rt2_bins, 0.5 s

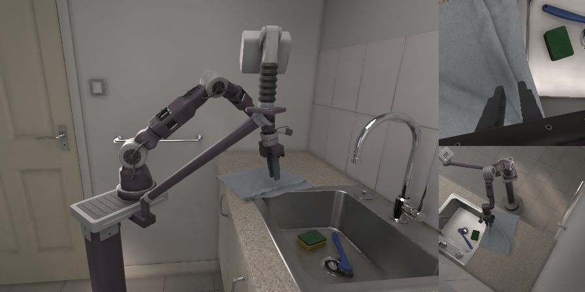R 567 -280 975, 19 -12 -97, -51 -86 0, 22. Camera -315 -684 1359, 76 60 -27, 62 -78 2

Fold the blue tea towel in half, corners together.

0 217 113 119 107 94 129 197
